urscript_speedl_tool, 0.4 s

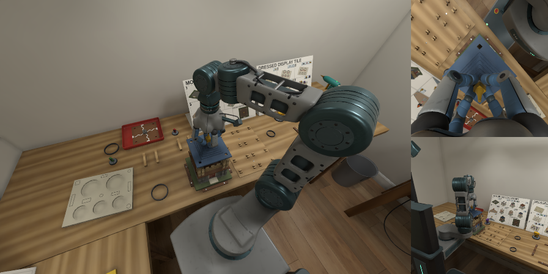R 12 480 389, 0 100 0, -94 0 -35, 16, tips 0 -16 157, 17 0 157, 0 19 157, -18 0 157. Base. Camera 704, 0 76 65, 100 0 0

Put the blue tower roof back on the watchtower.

speedl(in_tool([0.002, 0.001, 0.033, 0.00, 0.00, 0.00]), a=5)
rq_move(253)
set_thumb([0.000, 0.000, 0.000])
set_index([0.000, 0.000, 0.000])
set_middle([0.000, 0.000, 0.000])
set_ring([0.000, 0.000, 0.000])
set_base([0.000, 0.000, 0.000])
